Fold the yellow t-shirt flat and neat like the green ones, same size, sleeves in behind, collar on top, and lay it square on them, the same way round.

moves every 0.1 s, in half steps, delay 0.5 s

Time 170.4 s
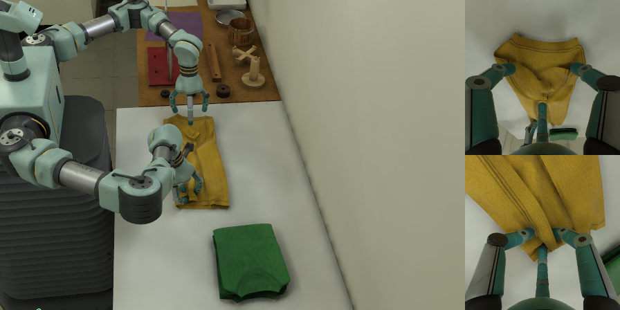C545 R485792503525597503561487422029t500477646i518510646m480512646e463716433 L482780584504598482580508559092t500557646i545474646m454474646e431721645

L502474487508486503500t500488500i490506500m510506500
L503474489508486503500t500488500i496503500m509505500
L503476489507486502500t500488500i496503500m504502500
L502476490507488502500t500491500i499501500
L502476490507488502500t500492497i487508495m512507495
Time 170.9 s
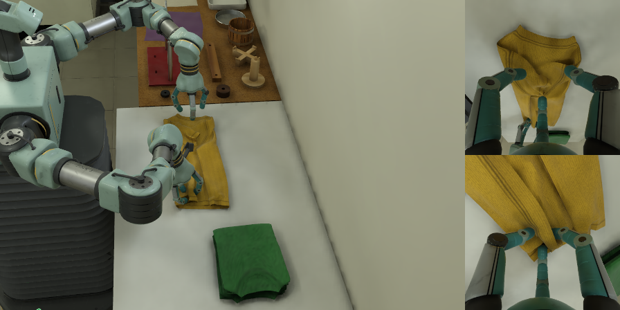C545 R485792503525597503561487422029t500477646i518510646m480512646e463716433 L483775582504599488573505568061t500545647i530482647m469482647e434717641

L502476490507488502500t500497500i498501500m502501500
L502478490507488502500t500493498i492505497m508505497
L502480490506490503500t500484494i483509491m517510491
L500484492506492503500t500500501i500500501m500500501
L500486494504494502500i509495504m491495504
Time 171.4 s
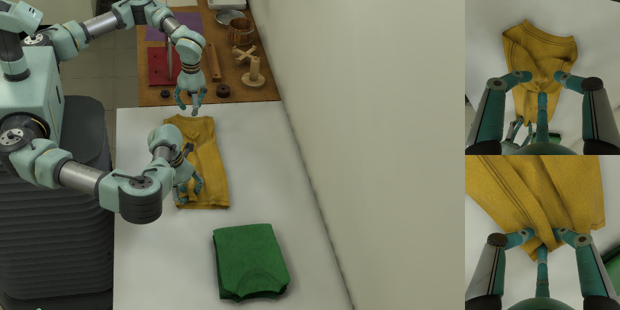C545 R485792503525597503561487422029t500477646i518510646m480512646e463716433 L484770580502600495566503575036t500528646i522488646m478487646e437712637

L499488496503496500500
hold
L497496500
hold
hold
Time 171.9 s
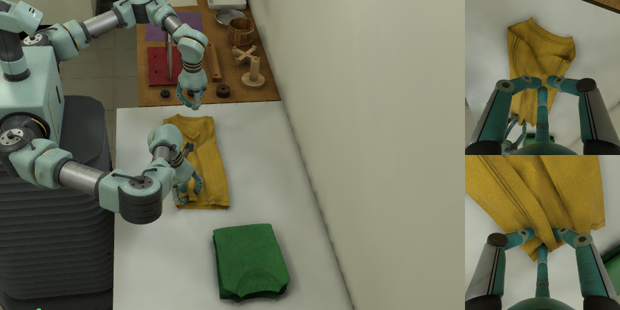C545 R485792503525597504561487422029t500477646i518510646m480512646e463716433 L485767578501600499560500580022t500522645i515492644m485492644e439709632

L496522496
L495544491
L493560487
L496556484
L494552481
L492548480
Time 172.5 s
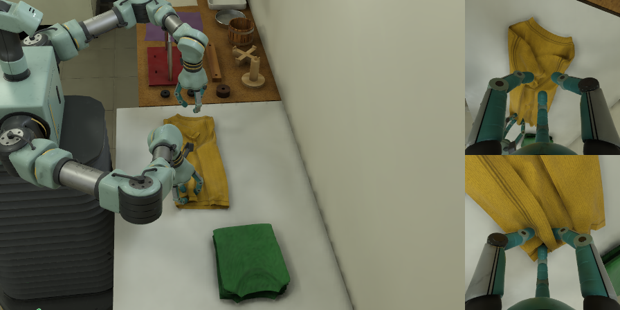C545 R485792503525597504561487422029t500477646i518510646m480512646e463716433 L485767577501600500559500581034t500525647i522488646m478488646e439709632

L492544480
L494540481
L494534484
L495530486
L495526488
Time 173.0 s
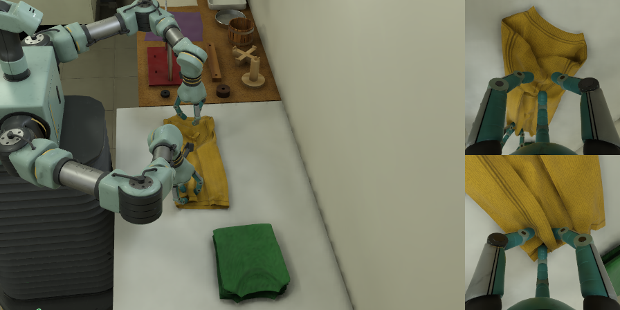C545 R485792502525597504561487422029t500477646i518510646m480512646e463716433 L484780574501600500559500580034t500525647i522488646m478488646e442717631

L496522493
L497516497
L497512500
L497508500
L499504501
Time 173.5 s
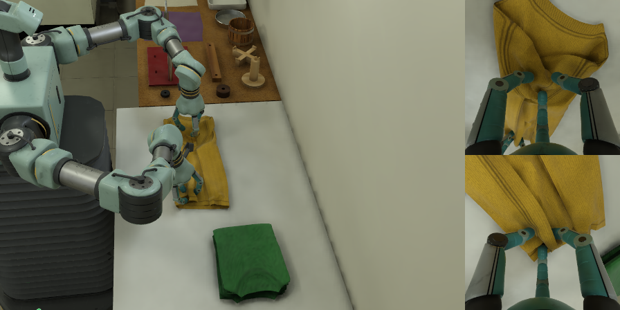C545 R485792502525597504561487422029t500477646i518510646m480512646e463716433 L483788570501600500559500581034t500525647i522488646m478488646e443723628

hold
hold
hold
L497498500
hold
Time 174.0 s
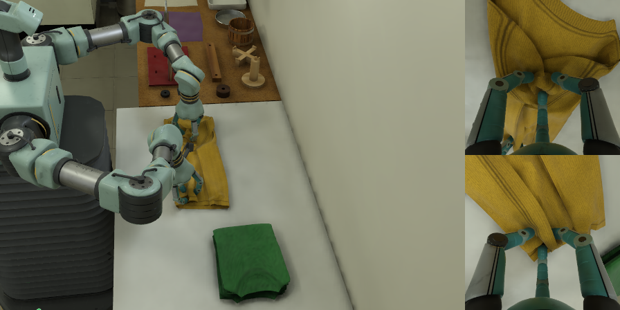C545 R485792502525597504561487422029t500477646i518510646m480512646e463716433 L483791570501600500559500580034t500525647i522488646m478488646e444725628

L497490500
L497480500
L499470501
L497466500
L497468500
L497472500
L497482500
L500490500
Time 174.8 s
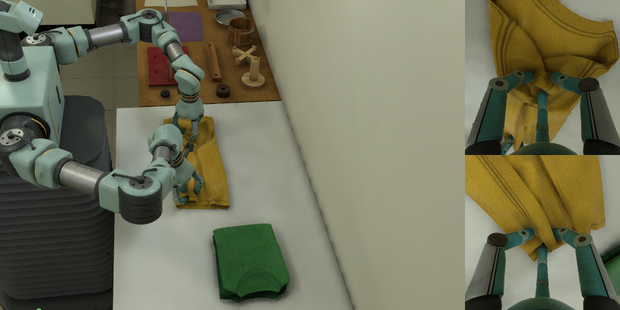C545 R485792502525597504561487422029t500477646i518510646m480512646e463716433 L483789570501600500559500581034t500525647i522488646m478488646e444723628

hold
hold
L497498500
L499496501t500496500i497501500m503502500
L507490510t500492500i493504500m507504500
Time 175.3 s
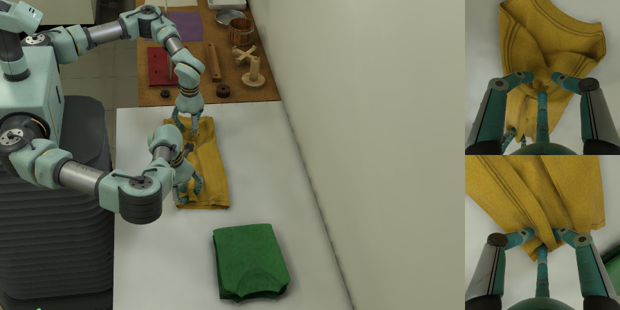C545 R485792502525597504561487422029t500477646i518510646m480512646e463716433 L483784570501600500559500581034t500525647i522488646m478488646e443720628

L519484521t500491497i489506496m511506496
L530480530t500498500i498501500m502501500
L535480533t500497501i497501501m503502501
L537482534
L537486534t500498499i498501499m502501499
L535490533t500485493i482511489m518511489
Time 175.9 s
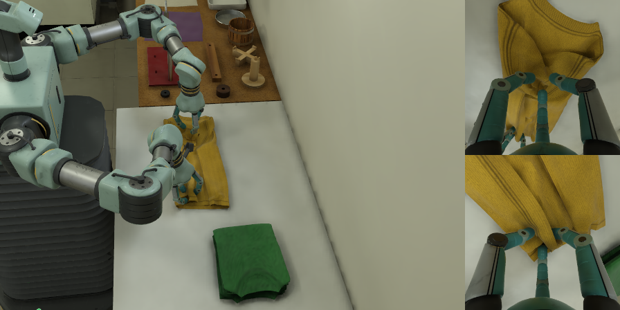C545 R485792502525597504561487422029t500477646i518510646m480512646e463716433 L485783571501600500559500581020t500518646i516491646m484491646e443719629

L536496530t500499500i499501500m501500500
L532502525m497498503
L527506521m494496504
L521510516
L515512513
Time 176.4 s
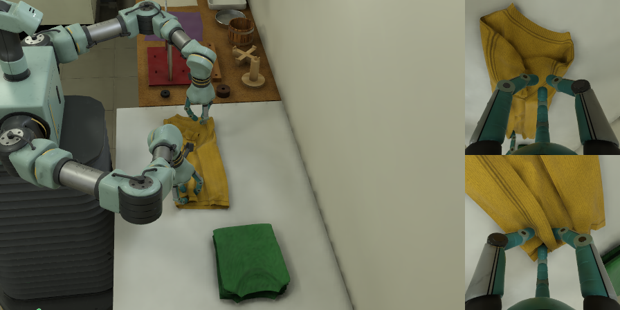C545 R485792502525597504561487422029t500477646i518510646m480512646e463716433 L493780579501600500559500581007t500512645i510494644m491495644e443717629

L508522509
L501530504
L499534501
L497532500
L499526501
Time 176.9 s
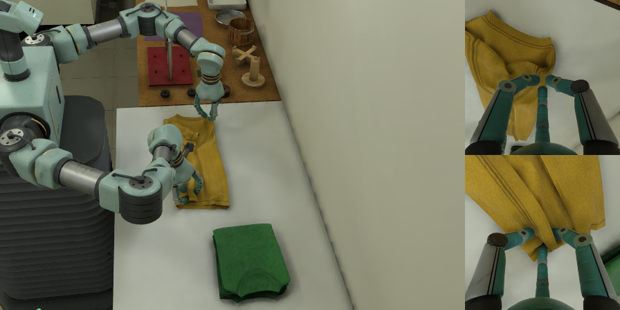C545 R485792502525597504561487422029t500477646i518510646m480512646e463716433 L500782583500600500559500580012t500514646i512493646m488493647e444718627

L496524501
L497518503
L499514501
L499508501
L497504500
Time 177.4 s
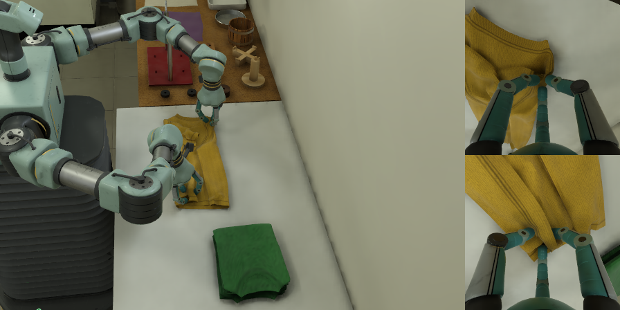C545 R485792502525597504561487422029t500477646i518510646m480512646e463716433 L500789584501600500559500580013t500514646i512493646m488493647e444722627

L497500503
L497500506
L498500510
L498500513m499500500
L499498514i501499501
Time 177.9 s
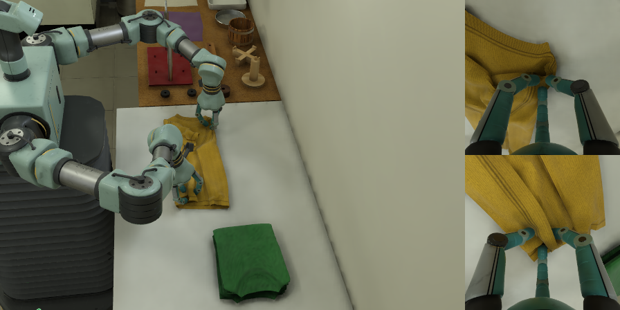C545 R485792502525597504561487422029t500477646i518510646m480512646e463716433 L500792584501600500559500580013t500514646i512493646m488493647e444724628

L498498515
L499498514
L498498513
L500498511
L498498510i501501500
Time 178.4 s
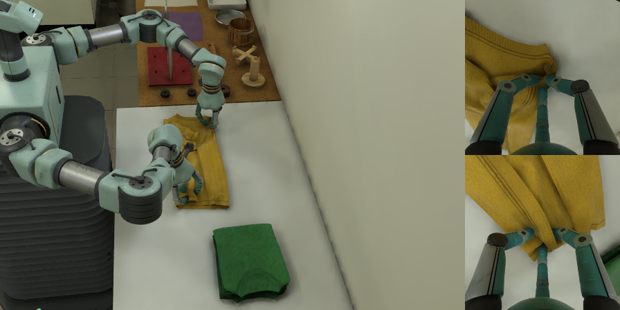C545 R485792502525597504561487422029t500477646i518510646m480512646e463716433 L500793586501600500559500581013t500514646i512493646m487493647e443724629

hold
hold
hold
R497492500 L499492501t500505500i505499500m496498500
R497486500t500499500i501501500 L499486501t500513500i514494500m488493500
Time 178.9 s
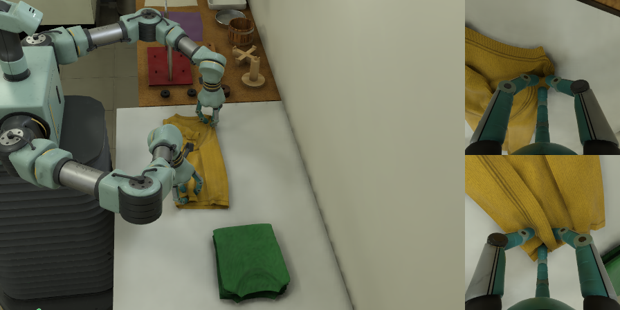C545 R485792502525597504561487422029t500477646i518510646m480512646e463716433 L500792589501600500559500580014t500514646i513492647m487492647e443724630

R497478500t500497500i504502500m497502500 L497480500t500513500i514493499m485492499
R497474500t500496500i506503500m496502500 L497476500i508495500m491495500
R494472500i505503500 L497472500t500503500i502498500m497498500
R494474500t500498500 L497472500
R494476500 L497474500i499500500m501501500
R497478500 L497478500
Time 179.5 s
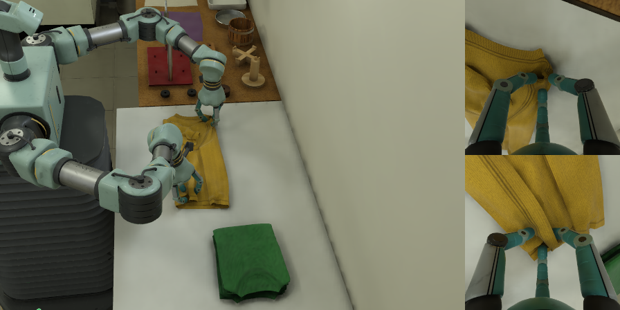C545 R485791502525597503561487422031t500475646i519511646m479512646e463715433 L500791589501600500559500581035t500525647i523488646m478487646e442723630

R497478500500494500500 L499478499500504500500
R496478501497486500500 L499478499500510500500
R494474503496480501500 L499474496499516501500
R493472504494476503500 L499472496499518501500
R494470505494474503500 L500470494499520501500
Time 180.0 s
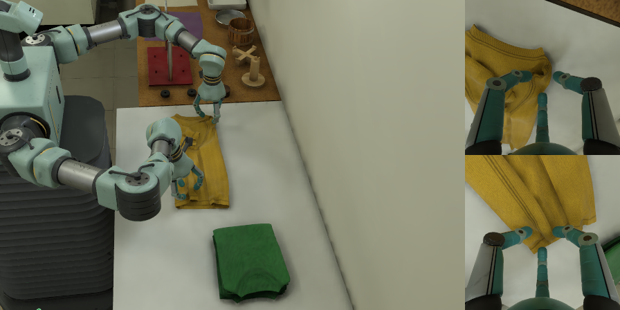C545 R485785502526597504561487422039t500472646i524514646m476514646e462712432 L500786589501600500559500580041t500528647i525486646m475486646e442720630

R493470507493472501500 L499468493499522501500
R493468510493470501500 L499468490500524503500
R490468512491468502500 L500468489500526503500
R491468517493464504500 L502468485500526503500
R488472519493464504500 L502470485499526501500
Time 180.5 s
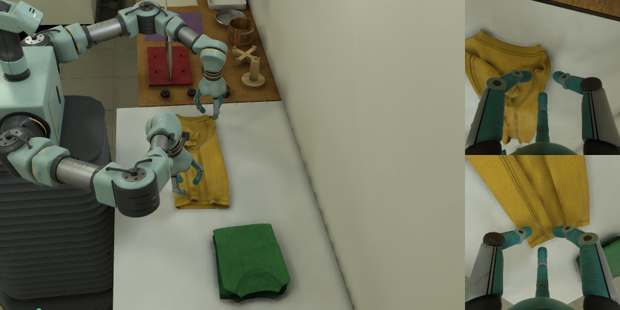C545 R484780503524597504572486432040t500472646i524514646m476514646e461708432 L501780589500600499568501573041t500528647i525486646m475486646e442716630

R486474523494464503500 L502472482499528501500
R485476525491464502500 L502474479499528501500
R486476529491464502500 L504476478499528501500
R486478532491464502500 L504480475499528501500
R483482535493464504500 L504482475499526501500
